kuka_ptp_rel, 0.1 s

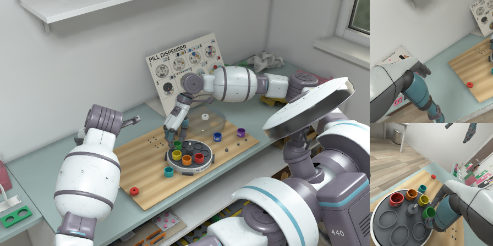R joints 118 38 -80 96 109 -68 -44, 731 -23 73, -1 0 -100, -12 99 0, 17, tips 21 31 153, 23 81 155, 9 56 79. L joints 125 81 -59 125 81 -88 43, 613 383 288, 0 0 -100, -100 0 0, 119, tips 22 14 152, 30 -130 154, 6 -130 154. Torso joints 277. Base. Camera -297 808 1147, 61 -52 -59, -65 -76 0

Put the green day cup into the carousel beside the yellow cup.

R: PTP_REL {A1 -0.12, A2 0.00, A3 -0.01, A4 -0.03, A5 -0.08, A6 0.06, A7 -0.07}
R: GRIP(2.0)
